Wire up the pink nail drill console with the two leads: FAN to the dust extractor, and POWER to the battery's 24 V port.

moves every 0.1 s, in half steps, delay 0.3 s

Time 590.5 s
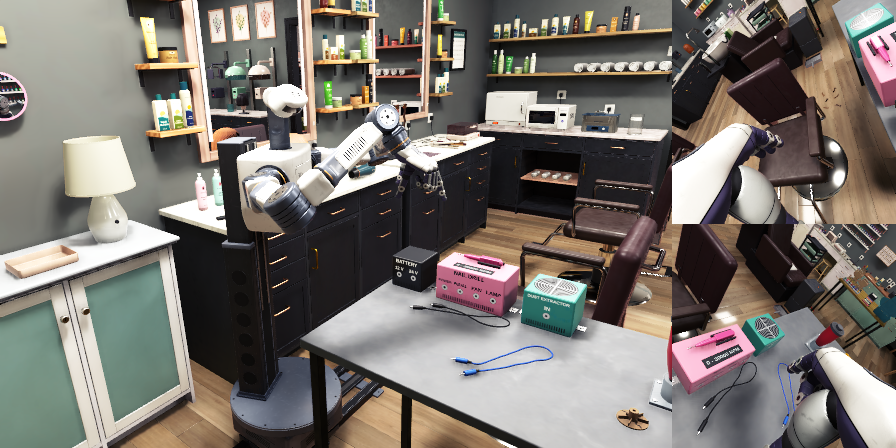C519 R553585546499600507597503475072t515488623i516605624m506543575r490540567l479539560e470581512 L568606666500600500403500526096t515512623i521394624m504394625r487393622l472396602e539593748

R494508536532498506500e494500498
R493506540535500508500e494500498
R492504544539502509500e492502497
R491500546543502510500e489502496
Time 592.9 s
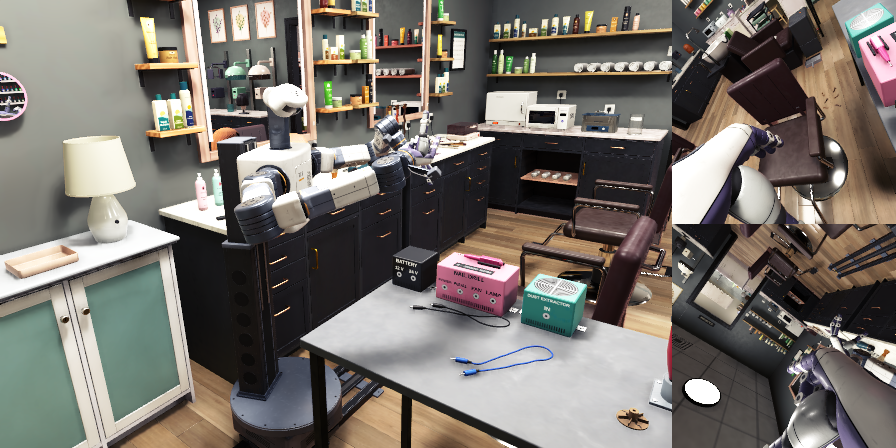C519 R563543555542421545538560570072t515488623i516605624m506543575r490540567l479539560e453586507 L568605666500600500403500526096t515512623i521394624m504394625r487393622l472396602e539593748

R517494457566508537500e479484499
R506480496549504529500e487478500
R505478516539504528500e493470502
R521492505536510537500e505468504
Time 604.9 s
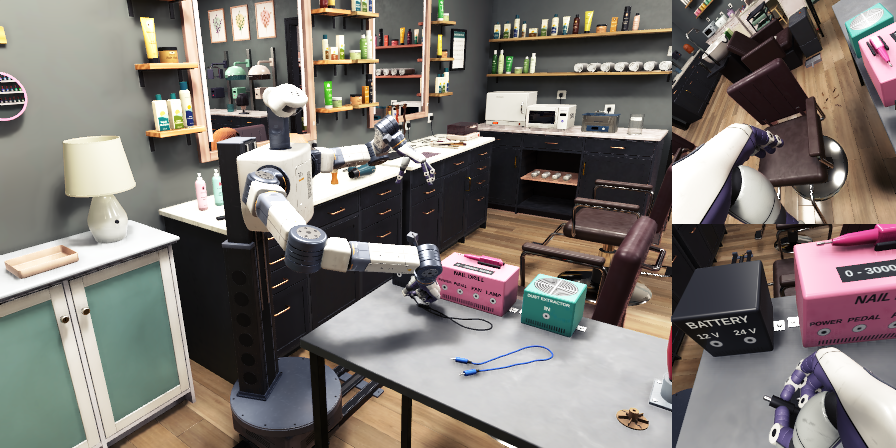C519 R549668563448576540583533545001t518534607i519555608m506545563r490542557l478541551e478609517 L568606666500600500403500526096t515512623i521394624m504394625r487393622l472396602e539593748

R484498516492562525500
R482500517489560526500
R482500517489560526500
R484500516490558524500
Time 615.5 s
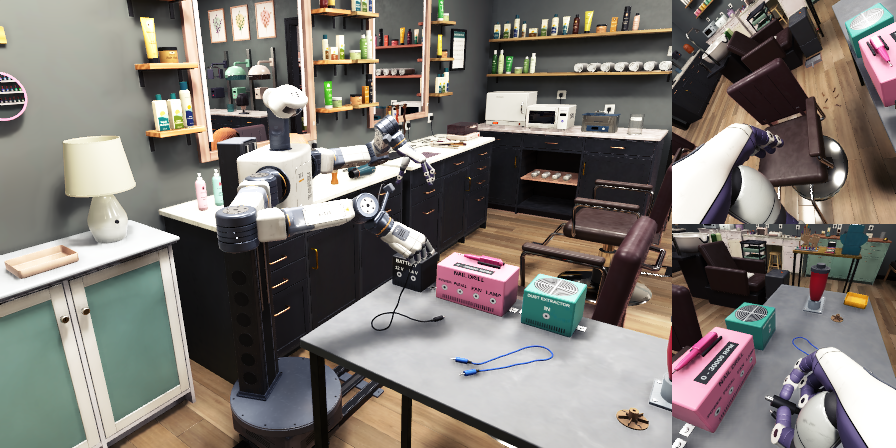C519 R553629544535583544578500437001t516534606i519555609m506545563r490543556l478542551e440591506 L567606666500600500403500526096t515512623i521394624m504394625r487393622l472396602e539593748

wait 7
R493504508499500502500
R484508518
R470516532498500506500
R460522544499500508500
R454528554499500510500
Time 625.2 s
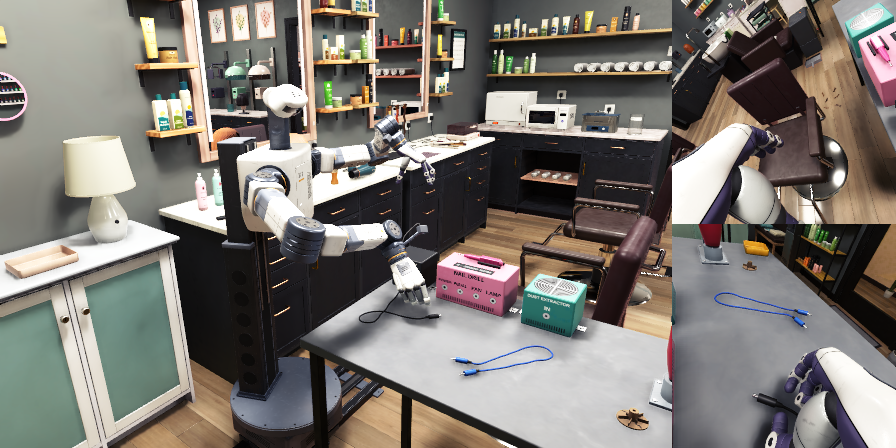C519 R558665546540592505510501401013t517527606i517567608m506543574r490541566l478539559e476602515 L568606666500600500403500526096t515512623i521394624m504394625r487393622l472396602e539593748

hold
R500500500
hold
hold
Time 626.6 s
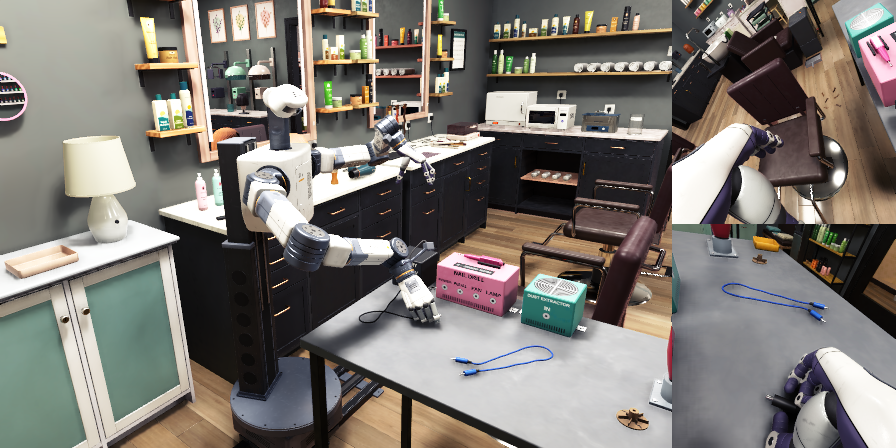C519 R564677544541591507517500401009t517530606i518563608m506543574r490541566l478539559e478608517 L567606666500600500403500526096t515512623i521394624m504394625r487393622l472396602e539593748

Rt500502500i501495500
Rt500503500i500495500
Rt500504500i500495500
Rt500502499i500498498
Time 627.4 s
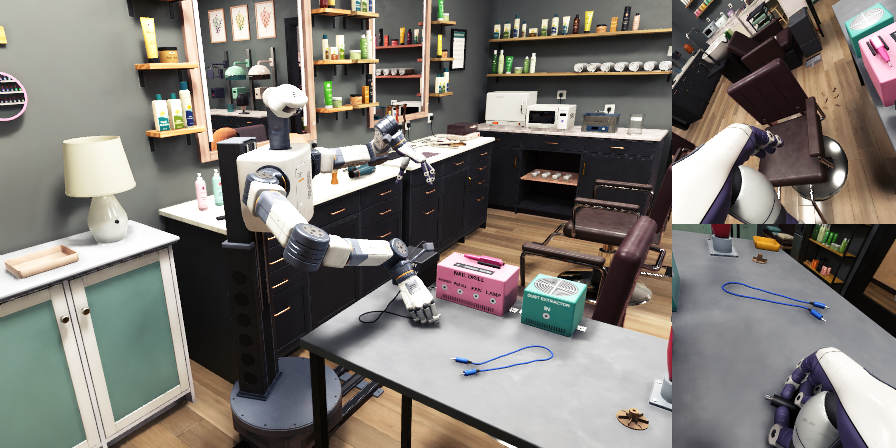C519 R564677543540591507517500401002t518533606i518557608m506543574r490541566l478539559e478608517 L567606666500600500403500526096t515512623i521394624m504394625r487393622l472396602e539593748

R500490500500496500500m500500497r500500497l500500498
R502478501502490501500m500500497l500500498e491478490
R503470505503480503500i501495497m500500497r500500497l500500498
R503468511507472504500
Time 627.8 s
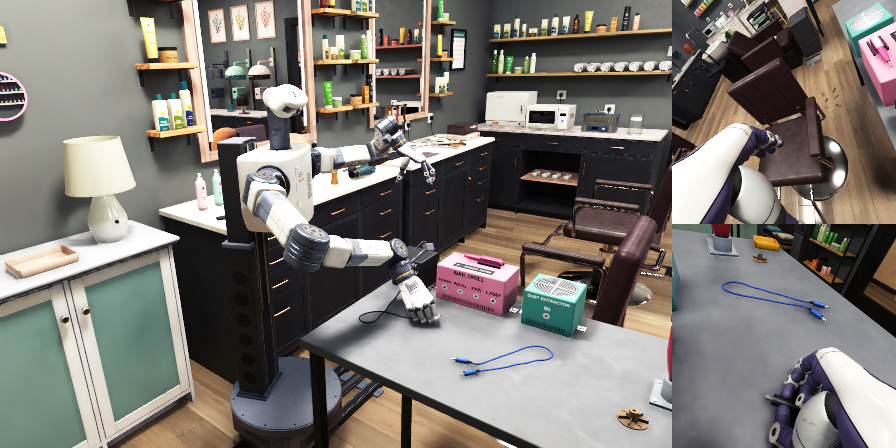C519 R564677544540591507517500401000t518534606i519556607m506543570r490541562l479540556e478608517 L567606666500600500403500526096t515512623i521394624m504394625r487393622l472396602e539593748

R502472518509460505500t501504497m500500497r500501497l500501498
R504474525511452506500
R505480529510448508500
R506486532512448508500m500501498r499501498l500501498
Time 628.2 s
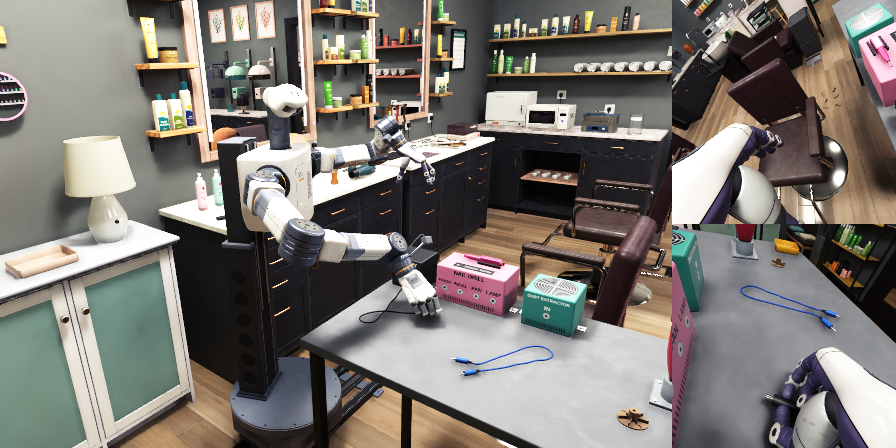C519 R565671545536592516532504405001t517534606i519556607m506543567r490541559l479540554e475604515 L567606666500600500403500526096t515512623i521394624m504394625r487393622l472396602e539593748

R507492530511452506500t500505498i501494497e491484495
R506496525509460505500t500504498e497484497
R504498518508470503500i501495497m500501499r500501499
R503498511506480502500
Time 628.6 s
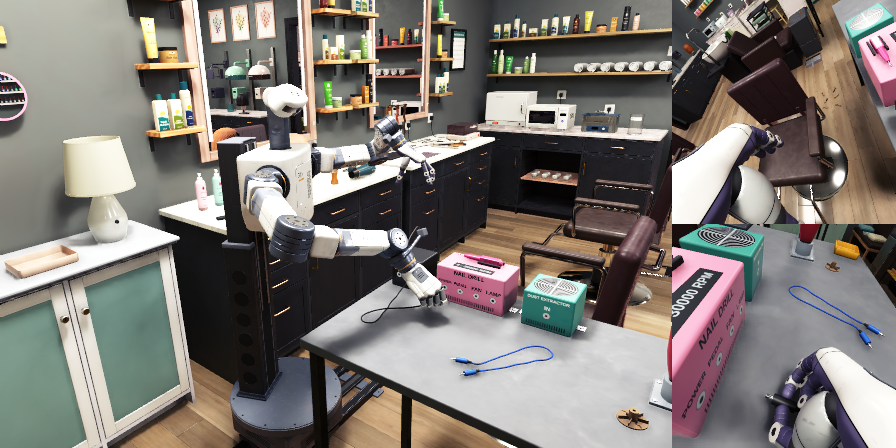C519 R565668552522591534563513424001t518535606i519556607m506544564r490542557l478541552e470600512 L567606666500600500403500526096t515512623i521394624m504394625r487393622l472396602e539593748

R503498505502490501500
hold
hold
hold
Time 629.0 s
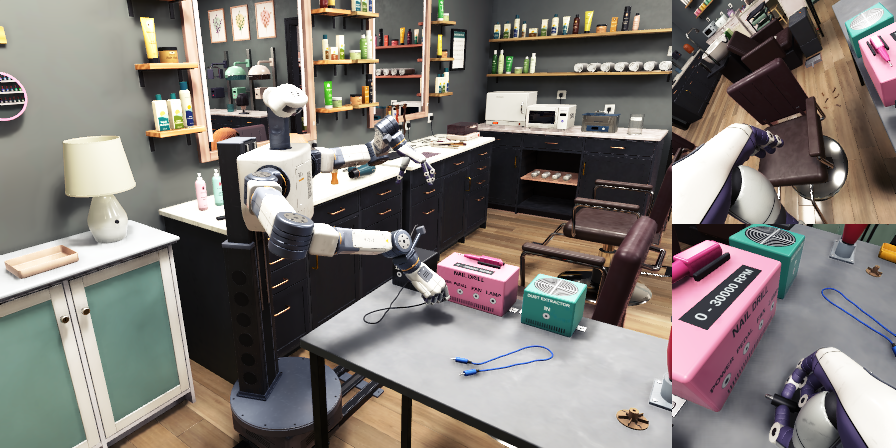C519 R566667556513590542577517438001t518535606i519556607m506545563r490543556l478542551e470598512 L567606666500600500403500526096t515512623i521394624m504394625r487393622l472396602e539593748

hold
R505502510
R514502522497502501500
R525500534497502503500
R531500540496502505500
R528500537497502503500
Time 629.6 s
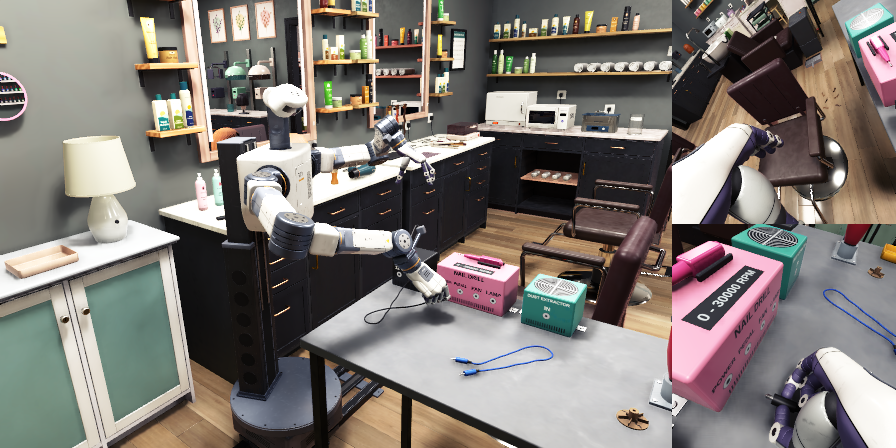C519 R566667557513590541577517438001t518535606i519556607m506545563r490543556l478542551e470598512 L567605666500600500403500526096t515512623i521394624m504394625r487393622l472396602e539593748

R520500528
R513500519
R509500511
hold
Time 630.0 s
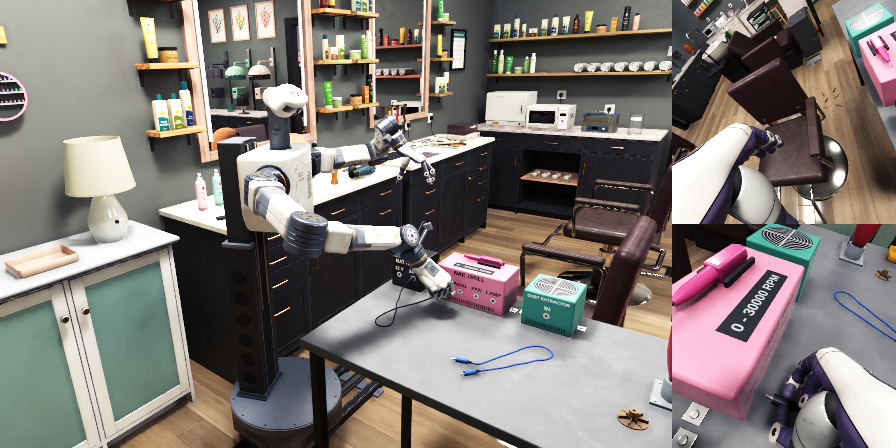C519 R572667564512591539575518437001t518535606i519556607m506545563r490543556l478542551e480599517 L568606667500600500403500526096t515512623i521394624m504394625r487393622l472396602e539593748

Ri501494497
R501500503t500506497i501493497
Rt501507496i502492496
Rt501509495i502490495
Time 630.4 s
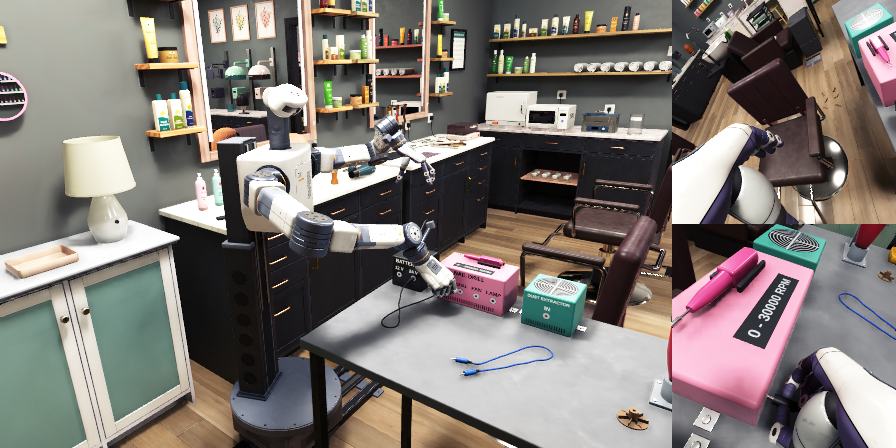C519 R574667566512591539575517436001t517535606i519557607m506545563r490543556l478542551e482600517 L567605666500600500403500526096t515512623i521394624m504394625r487393622l472396602e539593748

R503500505t502512493i503487492
R505500510t502513493i502486492e513490506
R506500513t502515492i503484491e513492506
R508498515e511496506
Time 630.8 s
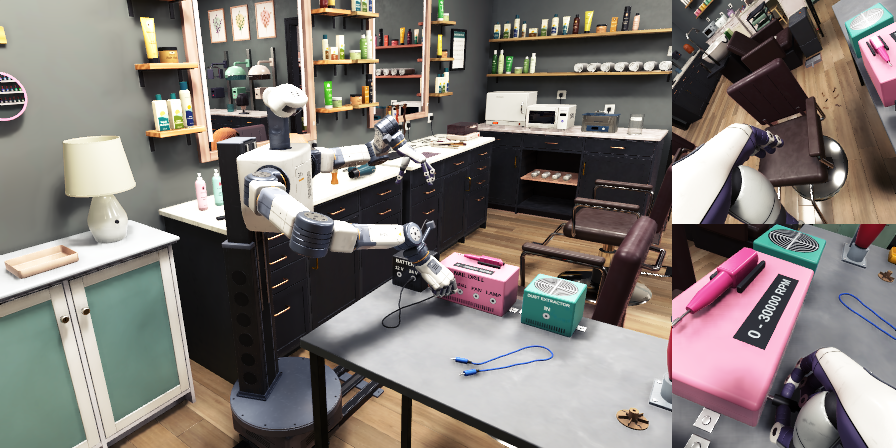C519 R574667566512591539575517436001t517535605i519556607m506545563r490543556l478542551e482600517 L567606666500600500403500526096t515512623i521394624m504394625r487393622l472396602e539593748

R509498518e512504508
R509498518
R507500517
R509500518
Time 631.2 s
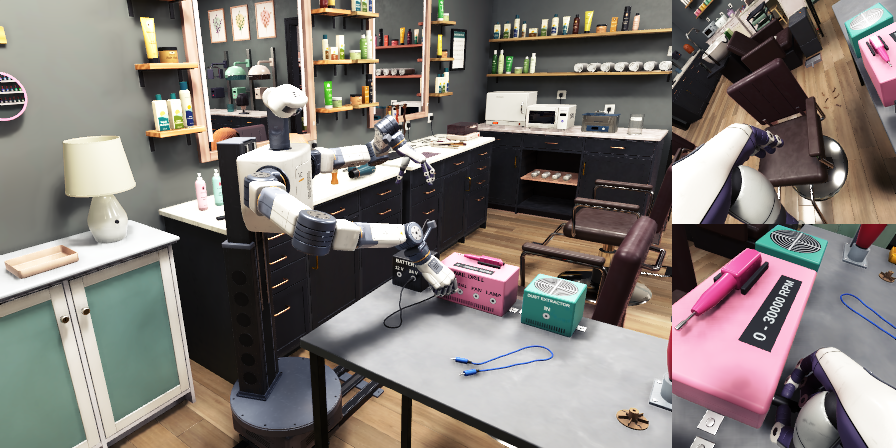C519 R575667568512591539575517436000t517535605i519556608m506545563r490543556l478542551e484599519 L567605666500600500403500526096t515512623i521394624m504394625r487393622l472396602e539593748

hold
hold
R504498512
R501498509
R499500504
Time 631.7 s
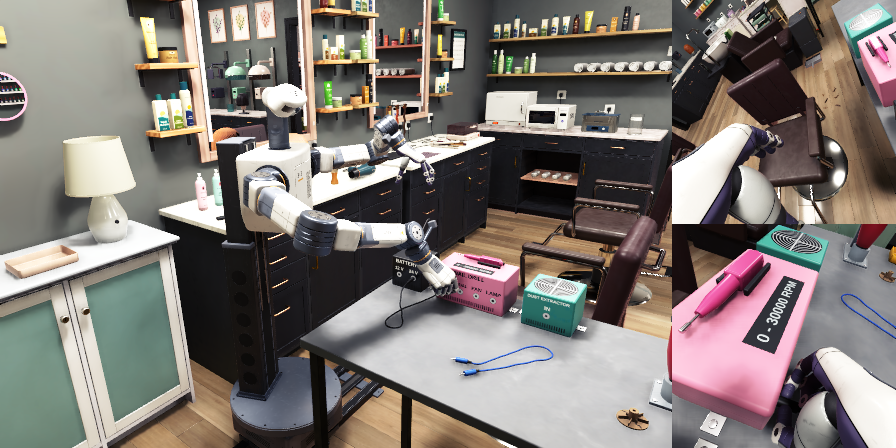C519 R575667568512591539575517436000t516535605i519556608m506545563r490543556l478542551e484599519 L567605666500600500403500526096t515512623i521394624m504394625r487393622l472396602e539593748

R497500501
R497500501
R498500499
hold
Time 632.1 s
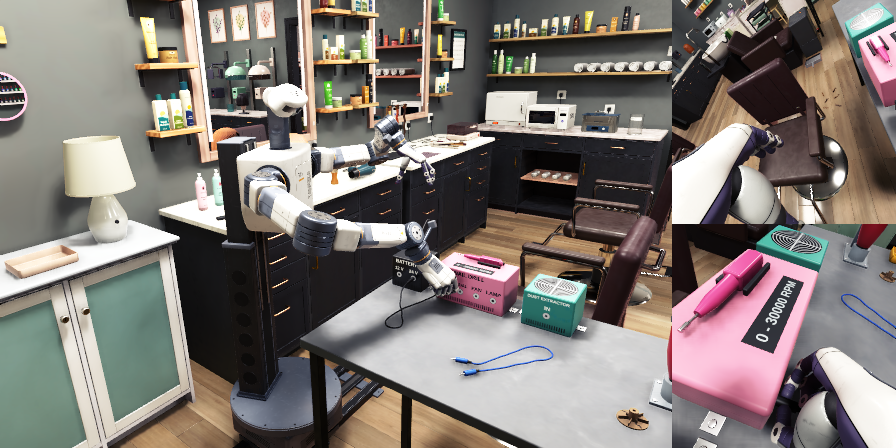C519 R575667568512591539575517436000t517535605i519556608m506545563r490543556l478542551e484599518 L567606666500600500403500526096t515512623i521394624m504394625r487393622l472396602e539593749

R497500501
Rt502511495i502488493
Rt502512494i502487492
Rt502513493i502486491
Rt502515492i503485490
Ri502484490
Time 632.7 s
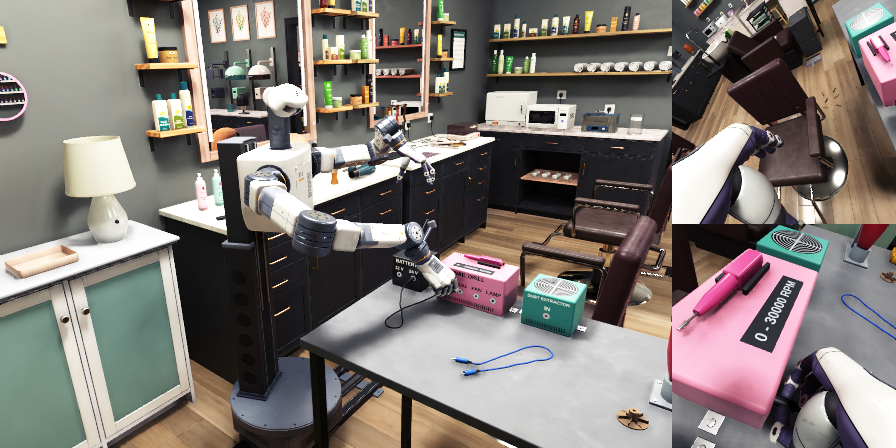C519 R575667567512591539575517436000t518535606i519556608m506545563r490543556l478542551e483599518 L568606666500600500403500526096t515512623i521394624m504394625r487393622l472396602e539593749

hold
hold
Rt501508496i501492495
Rt499500500i500499500
Rt500498500i500502500
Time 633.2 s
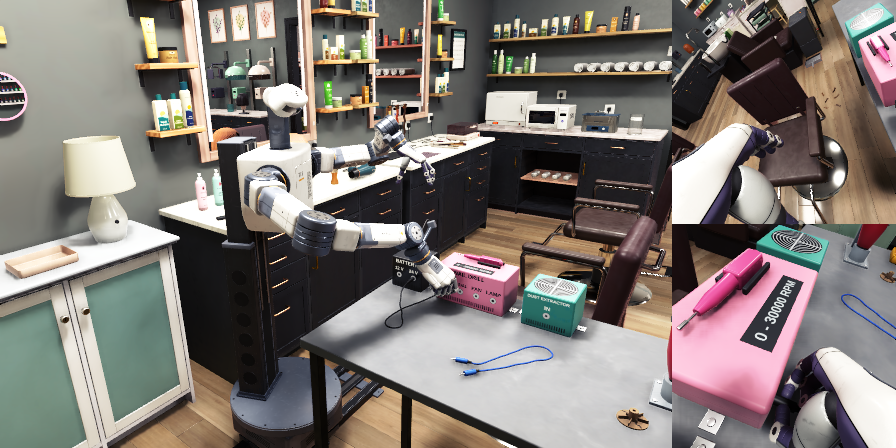C519 R575667567512591539575517436000t518535606i519556608m506545563r490543556l478542551e483599518 L568606666500600500403500526096t515512623i521394624m504394625r487393622l472396602e539593748

Rt500495502i500504500
Rt500491500i499510499m500499503r500499502l500499501
Rt500491501i499510499m500499506r500497503l501497503
Rt500497499i499507499r500498506l500499504
Ri500501500m500500506r500499504l500499503
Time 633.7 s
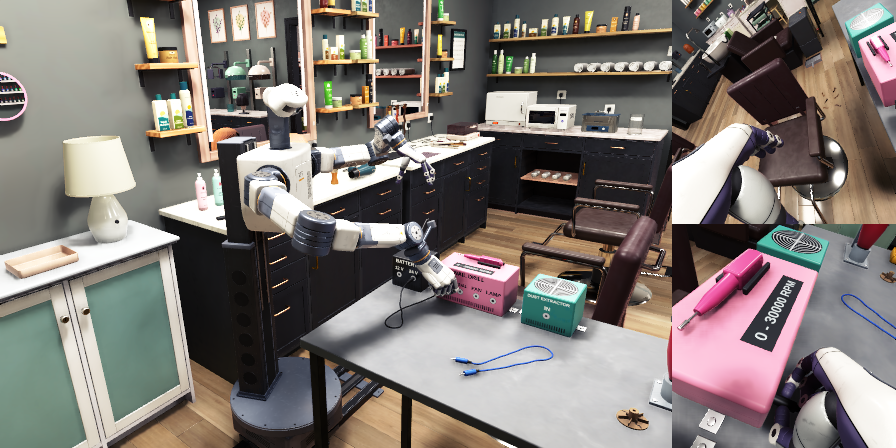C519 R574667567512591539575517437006t518532607i519560608m506545563r490543556l478542551e483599518 L567606666500600500403500526096t515512623i521394624m504394625r487393622l472396602e539593748

Rm500500505l500501504
Rt500501500m500499505r500500502l501499504
Rr500500502l501499504
R500498500r500500502
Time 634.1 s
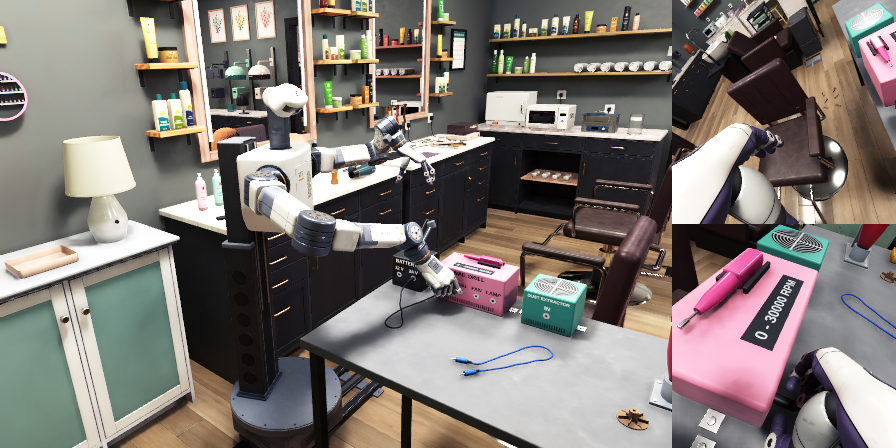C519 R574667567512591539575517437015t518526606i518568607m506544569r490540561l478540555e483599518 L567606666500600500403500526096t515512623i521394624m504394625r487393622l472396602e539593748

R501492498r500500502
R500480494r500500502
R499462489r500500502
R496442486
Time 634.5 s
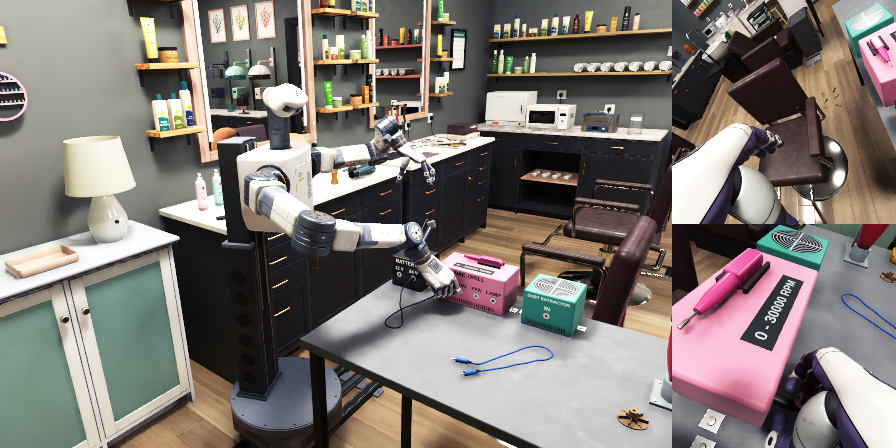C519 R574667567512591539575517437013t518527606i518567608m506543574r490540563l479539559e483599518 L567606666500600500403500526096t515512623i521394624m504394625r487393622l472396602e539593748

R494422485e485460489
R492404487
R490394486
R488392485
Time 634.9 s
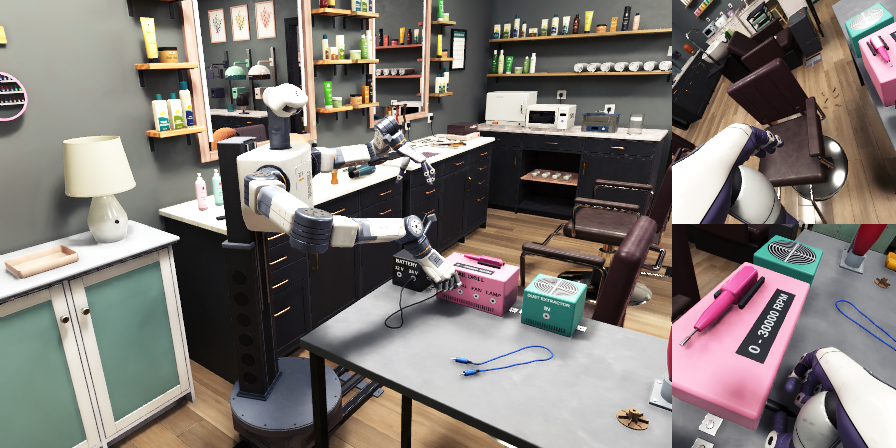C519 R574660565512591539575517436013t518528606i518567608m506543574r490540566l479539559e481596517 L568606666500600500403500526096t515512623i521394624m504394625r487393622l472396602e539593748

R488392485
R490394486e488454498
R490394486
R490394486
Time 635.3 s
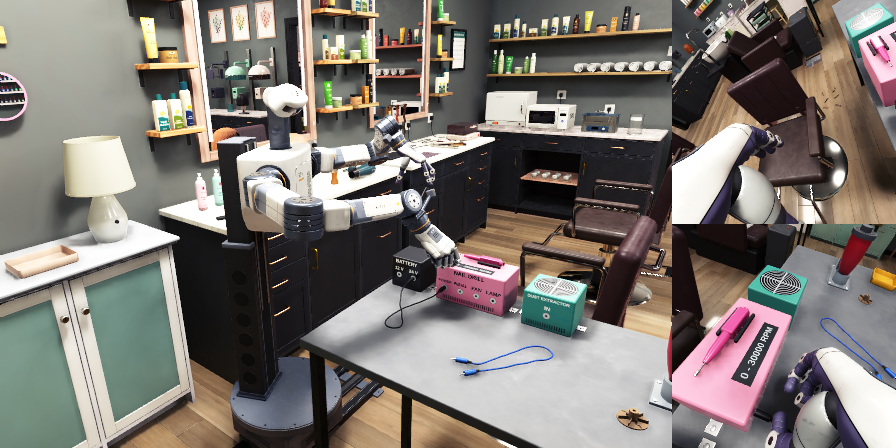C519 R572639563512591539575517436013t518528606i518567608m506543574r490540566l479539559e477588514 L567606666500600500403500526096t515512623i521394624m504394625r487393622l472396602e539593748

R489400488
R491412489
R492428491
R496450494
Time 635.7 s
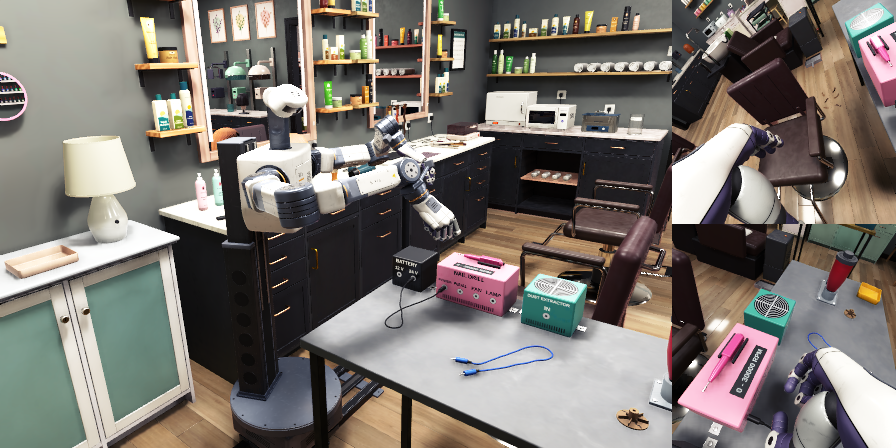C519 R570617560512591539575517436013t518528606i518567608m506543574r490540566l479539559e474579514 L567606666500600500403500526096t515512623i521394624m504394625r487393622l472396602e539593748

R499472497e499482504
R501488498
hold
hold
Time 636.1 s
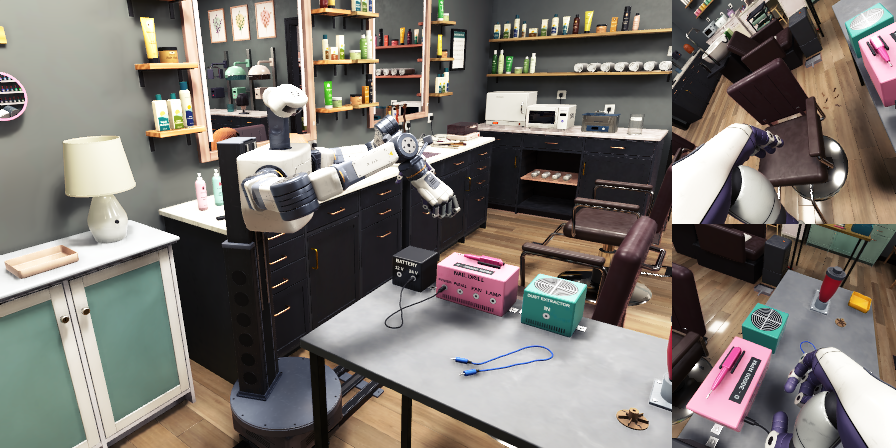C519 R568602558512591539575517437013t518528606i518567608m506543574r490540566l479539559e473575514 L567606666500600500403500526096t515512623i521394624m504394625r487393622l472396602e539593748

hold
B500500496
B500500490
B500500484
B500500477
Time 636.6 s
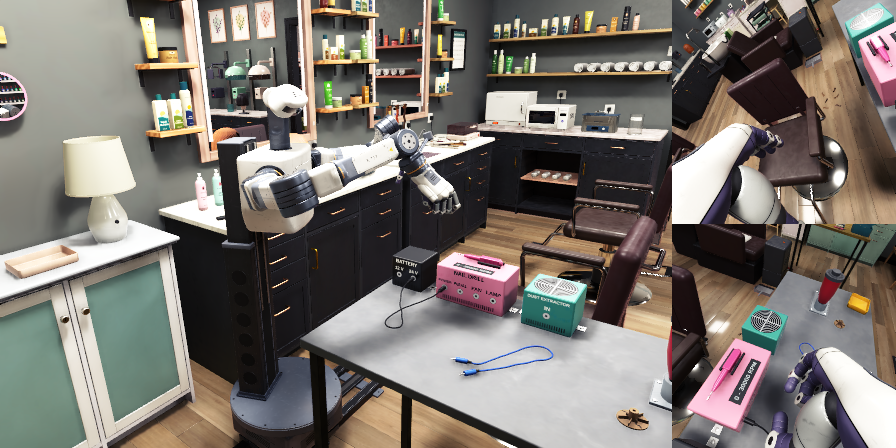C519 R568600558512591539575517437013t518528606i518567608m506543574r490540566l479539559e473573514 L567605666500600500403500526096t515512623i521394624m504394625r487393622l472396602e539593748

B500500470
B500500464
B500500458
B500500452
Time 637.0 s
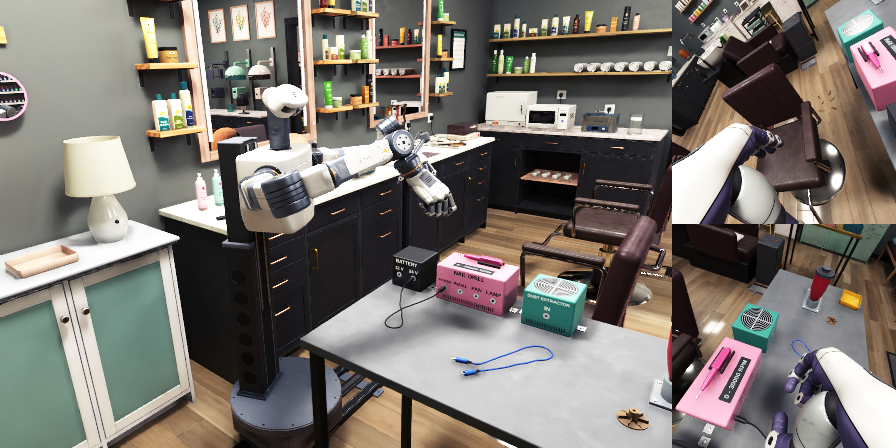C519 R563600550514591538571517432013t518528606i518567608m506543574r490540566l479539559e463573512 L568606659500600500405500532096t515512623i521394624m504394625r487393622l472396602e545593741

B500500446
B500500441
B500500437
B500500432
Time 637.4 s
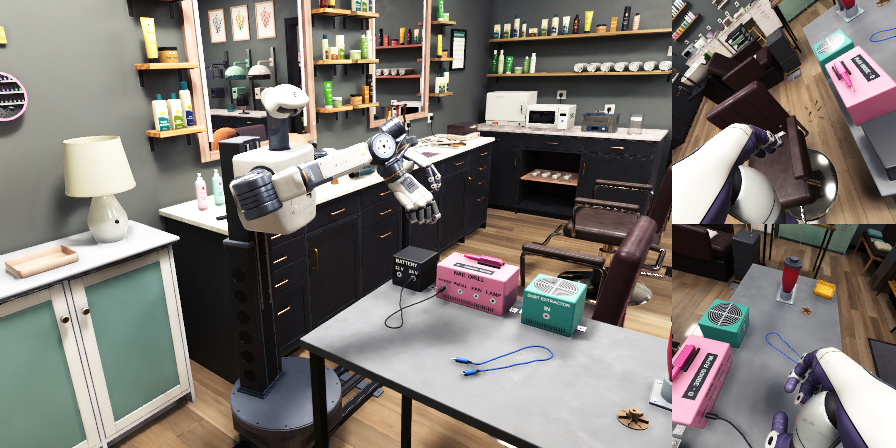C519 R551600537518591536563517425013t518528606i518567608m506543574r490540566l479539559e449573510 L569606644500600500409500542096t515512623i521394624m504394625r487393622l472396602e554593730

B500500428
B500500425
B500500423
B500500420
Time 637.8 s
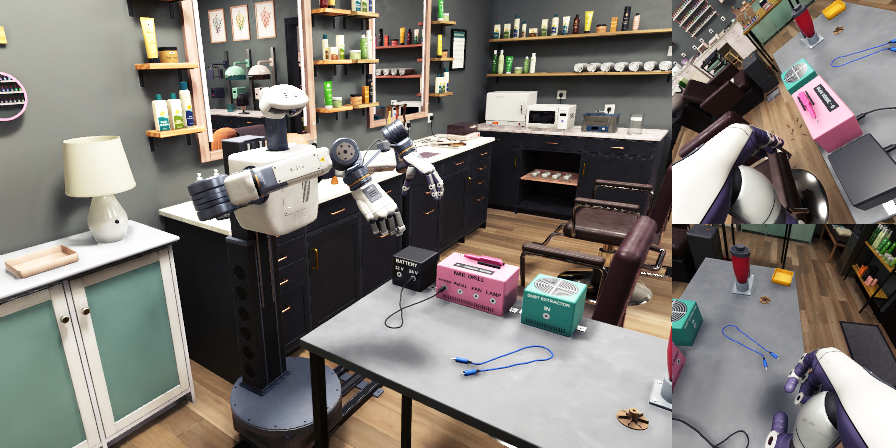C519 R527600517525591532548517414013t518528606i518567608m506543574r490540566l479539559e422573511 L565606619500600500419500559096t515512623i521394624m504394625r487393622l472396602e567593706

B500500419
B500500418
R499500502499500502500 B500500417
B500500417
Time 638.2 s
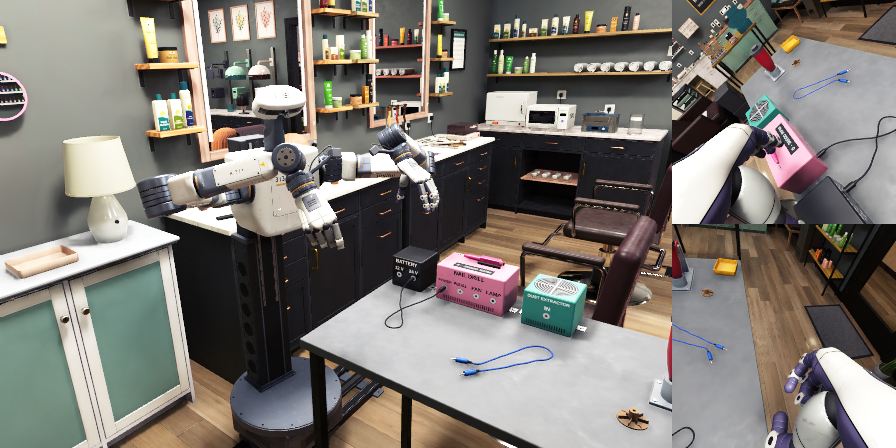C519 R493600500532591525526517405013t518528606i518567608m506543574r490540566l479539559e390573518 L554606589500600500435500576096t515512623i521394624m504394625r487393622l472396602e577593673

B500500417
B500500417
B500500419
B500500422
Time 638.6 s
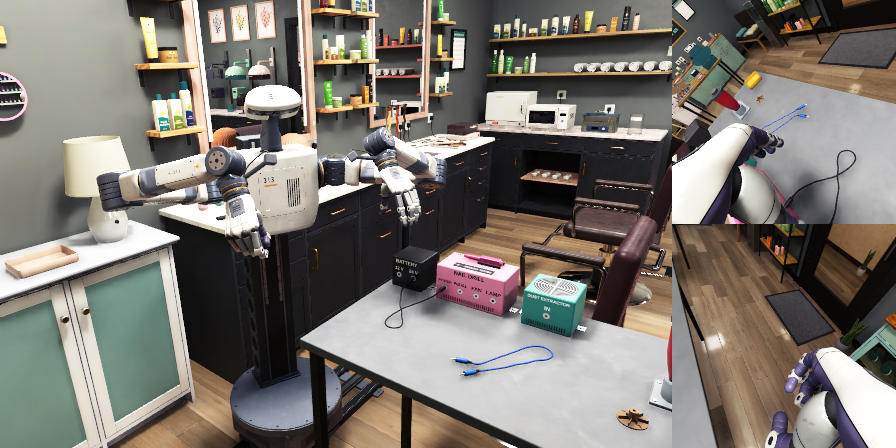C519 R448600490537592515498517402013t518528606i518567608m506543574r490540566l479539559e351573540 L532606559500600500460500591096t515512623i521394624m504394625r487393622l472396602e577593628

B500500425
B500500428
B500500432
B500500436
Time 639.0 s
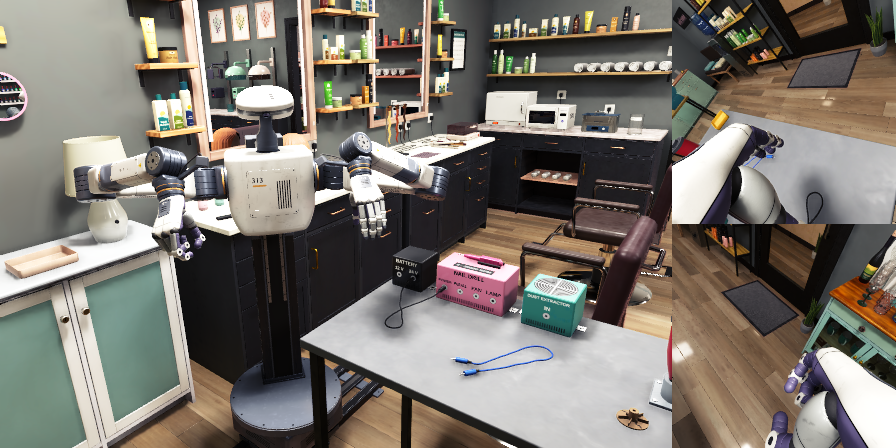C519 R413601492540592507477517404013t518528606i518567608m506543574r490540566l479539559e332573558 L510606541500600500480500598096t515512623i521394624m504394625r487393622l472396602e571593603

B500500441
B500500445
B500500451
B500500456
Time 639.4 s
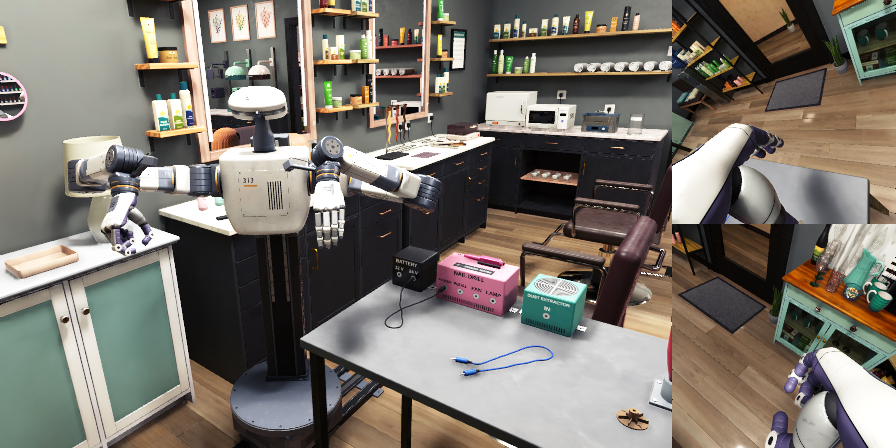C519 R380600500540592498457517411013t518528606i518567608m506543574r490540566l479539559e315573582 L486606528500600500501500600096t515512623i521394624m504394625r487393622l472396602e558593576

B500500462
B500500469
B500500476
B500500482
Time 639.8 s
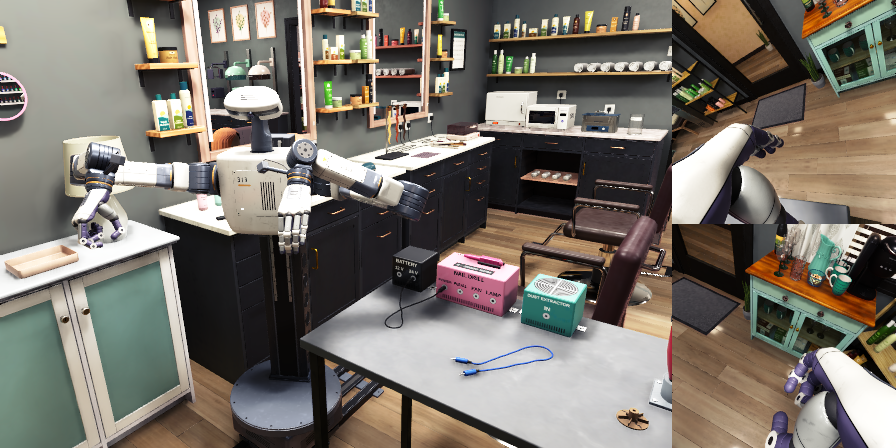C519 R356600512539592491442517420013t518528606i518567608m506543574r490540566l479539559e305573605 L464606521500600500518500598096t515512623i521394624m504394625r487393622l472396602e542593555

B500500488
hold
hold
hold
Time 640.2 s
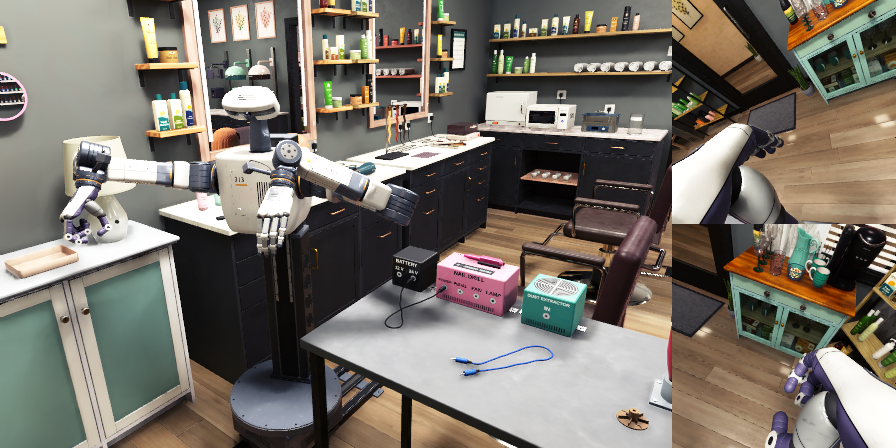C519 R347600518539592489437517424013t518528606i518567608m506543574r490540566l479539559e303573612 L456606520500600500525500597096t515512623i521394624m504394625r487393622l472396602e537593550

hold
Li498500500m500512501r500507501l500501500
Li496500500m500543488r500533498l502518507
Li495500500m501559464r502562474l505549500
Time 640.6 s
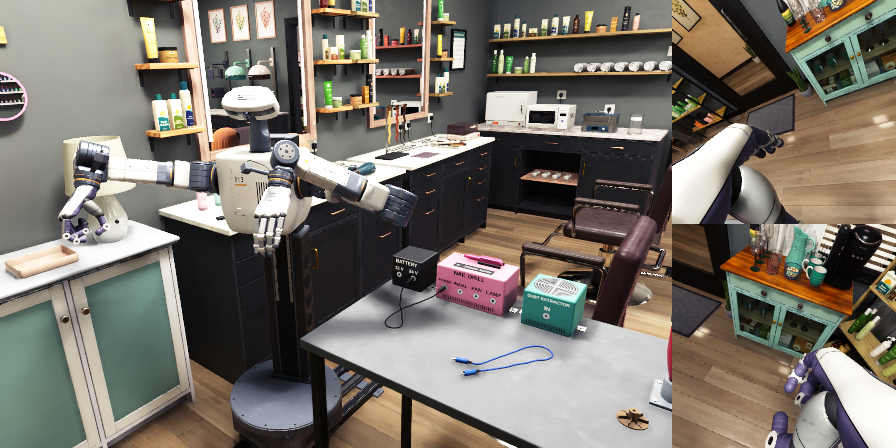C519 R346600519538592489437517424013t518528606i518567608m506543574r490540566l479539559e303573613 L455606520500600500525500597096t515512623i521394624m504394625r487393622l472396602e537593549

Lm502545454r502556453l507563475
Li498500500m502521464r503532451l505546452
Lm501505484l503518460
Lm501502493r500501490l500500479
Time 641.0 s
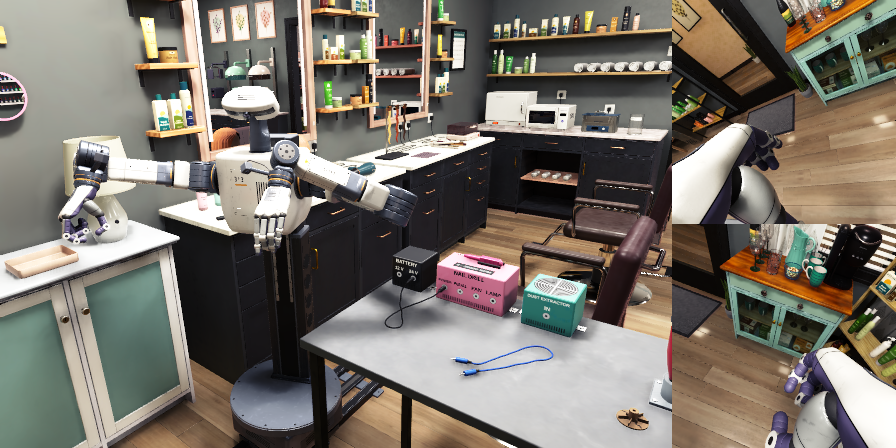C519 R346600519538592489437517424013t518528606i518567608m506543574r490540566l479539559e303573613 L455606520500600500525500597082t515512623i518394624m504436614r487428618l474416609e537593549

Lm500500496l501500496
L505502497t500490501i499510501m500500497r500500496l501499497
L518506496t500488501i499511501
L537512491501502503500t500487501i500513501l500499498
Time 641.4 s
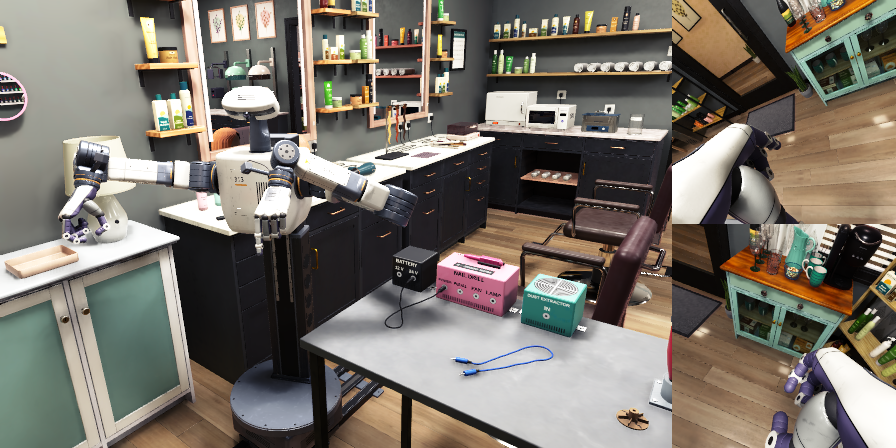C519 R346600519538592489437517424013t518528606i518567608m506543574r490540566l479539559e303573613 L455606520500600500525500597072t515512623i516395624m506456578r490460570l478462563e537593549

L557518487t500490497i500513491
L578524482501502503500t500489490i500513486
L594528479501504504500t501487483i501512483
L601532477501504504500t500490486i501509490
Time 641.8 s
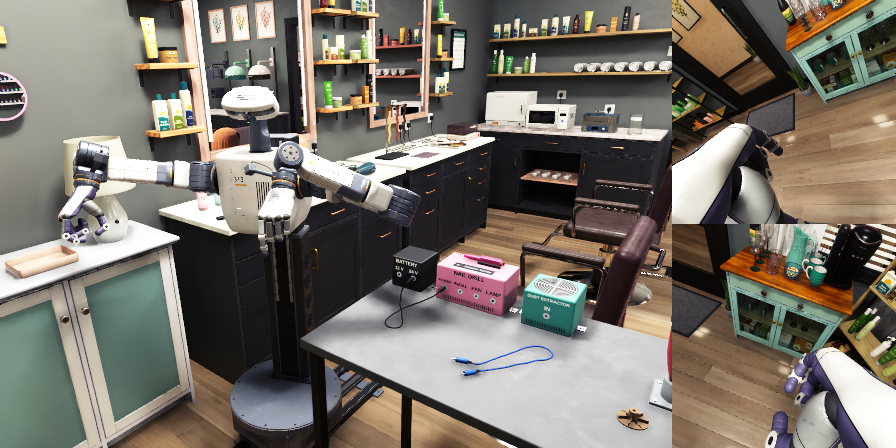C519 R346601519539592489437517424013t518528606i518567608m506543574r490540566l479539559e303573613 L458607519500600500526500597055t515501624i515406625m506456575r490460566l479461560e540594552

L606534474501504504500t501489491i502510496
L606534474503504505500t501489496i502510499
L603532476503504505500t501491499i501505500
L603534476501504504500t500498499i500504500
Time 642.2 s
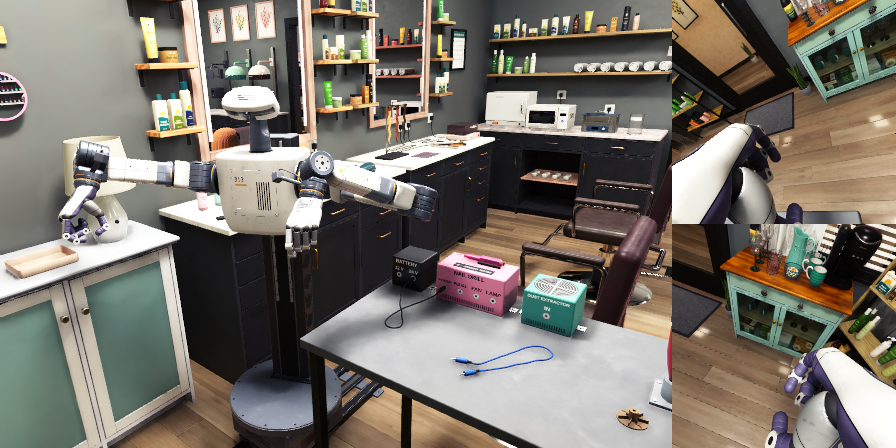C519 R346600519539592489437517424013t518528606i518567608m506543574r490540566l479539559e303573613 L476612514497600501528500596031t516486610i516423608m506456575r490460566l479461559e556596568

L603534476501504504500t500501500
L604536474501504504500t500501500
L601538475501504504500t500497500
L601540475501504504500t500499500i500501500
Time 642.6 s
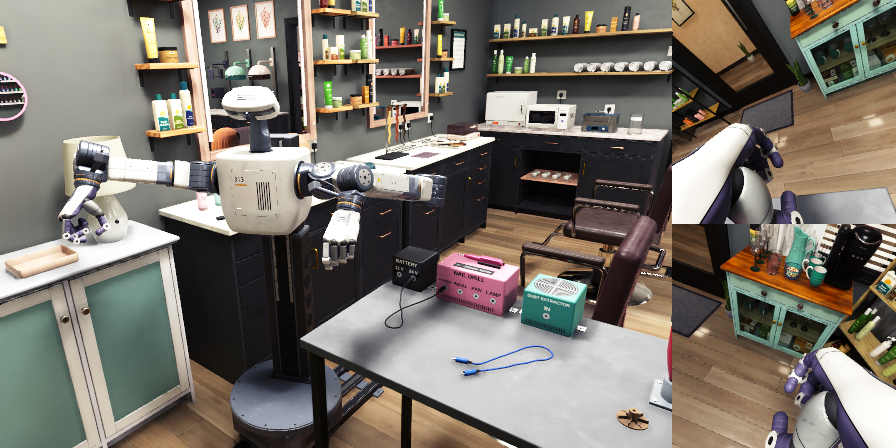C519 R346600519539592489437517424013t518528606i518567608m506543574r490540566l479539559e303573613 L500620509493600503532499595017t517476607i517432608m506456575r490460566l479461559e568590590

L601542475501504504500t500496499i501505498m500500498r500499499l500500499
L599546476501504504500t500499499i500502499m500500499r500499500l501500500
L599548476501504504500t501495498i501504498m500500498r500499498l500500499
L597550476501504503500t500499501i499497501m500500501r500500501l500500501
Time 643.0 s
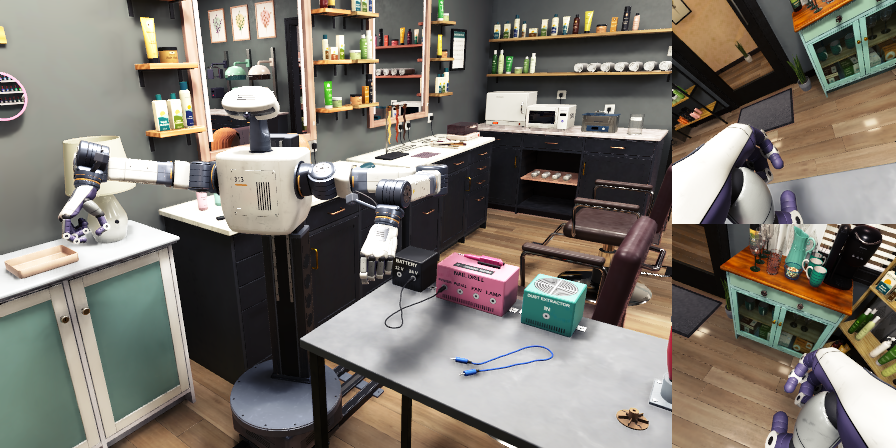C519 R346600519539592489437517424013t518528606i518567608m506543574r490540566l479539559e303573613 L521628503490599504535499594015t517475607i517433608m506456575r490460566l479461559e570586598

L594554477501504503500t500500501
L592558478503506503500r500500501
L592558478501506504500i500499500
L590562477501504504500
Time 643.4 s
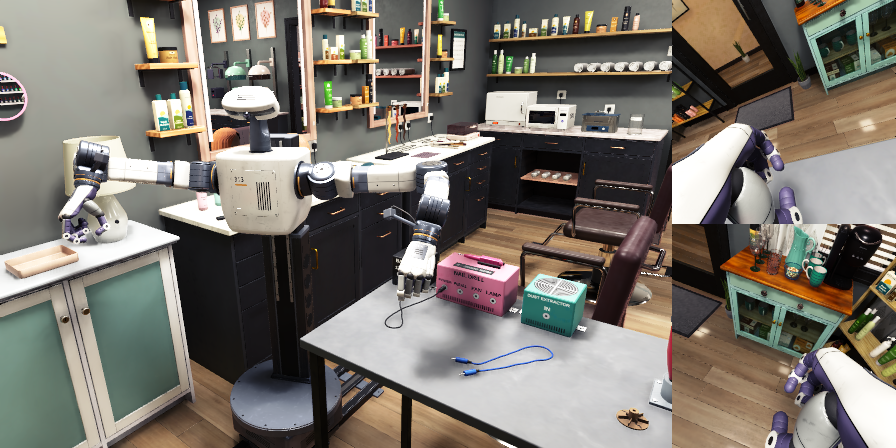C519 R346600519539592489437517424013t518528606i518567608m506543574r490540566l479539559e303573613 L541638498487599506537500593011t517472606i518435607m506457573r490460566l478461559e570587597

L587566479501504503500
L580566481501504503500
L572562482501504503500
L558552486e472534444
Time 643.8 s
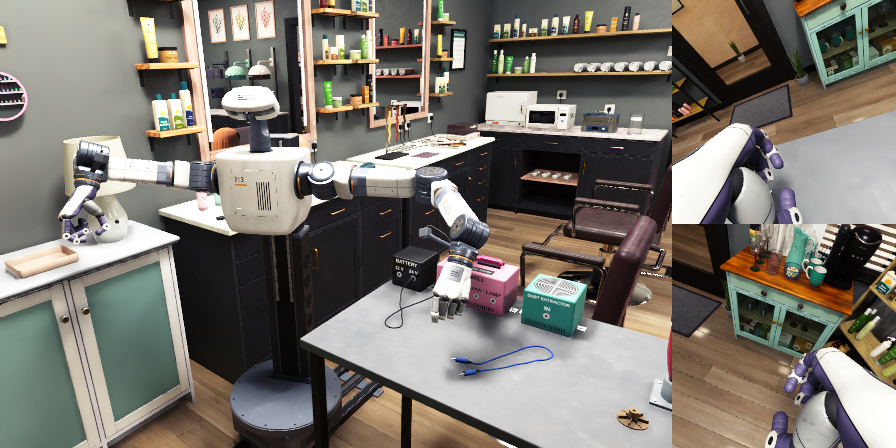C519 R346600519538592489437517424013t518528606i518567608m506543574r490540566l479539559e303573613 L558649494484598507540500592013t517473606i517433608m506457574r490460566l478461560e568592592

L539536490500502500500
L525520494500500500500
L511510499
hold
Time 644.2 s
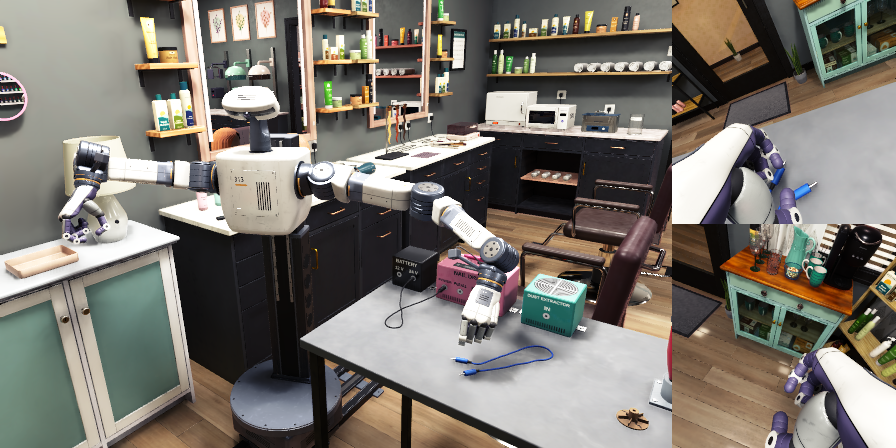C519 R346601518538592489437517424013t518528606i518567608m506543574r490540566l479539559e303573613 L573663490481598509543500590013t517473606i517433608m506457574r490460566l478461560e562601578

L502500501
hold
hold
hold
